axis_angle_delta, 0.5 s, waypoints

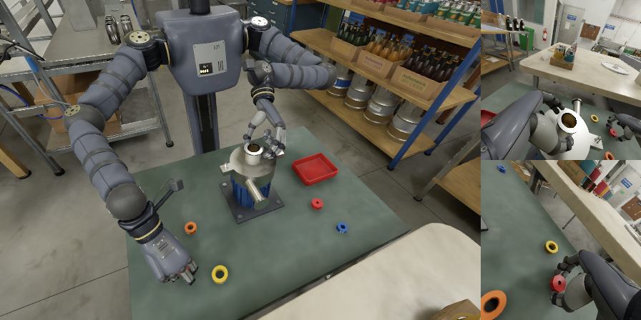R 705 -321 20, 0 0 -100, 93 37 0, 32, tips 15 21 125, 25 67 126, 6 69 125, -10 43 56, -22 42 51. L 574 -52 197, 34 -67 -66, -89 -45 0, 52, tips 15 -13 124, 24 -80 125, 7 -80 125, -10 -40 66, -22 -39 59. Camera 939 -285 591, -63 32 -71, 44 90 1

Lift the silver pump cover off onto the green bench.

right position: 0.0 0.0 0.0; gripper: 4.9; thumb: 0.0 -0.7 0.0; index: -0.1 1.1 -0.1; middle: 0.0 0.9 0.0; ring: 0.0 -0.2 0.6; little: 0.1 -0.3 0.8
left position: 0.4 -0.8 -0.9; rotation: -0.80 -0.50 0.32 0.1; gripper: 4.0; thumb: 0.0 -0.2 0.0; index: 0.0 1.0 0.0; middle: 0.0 1.0 0.0; ring: 0.0 0.0 0.0; little: 0.0 0.0 0.0
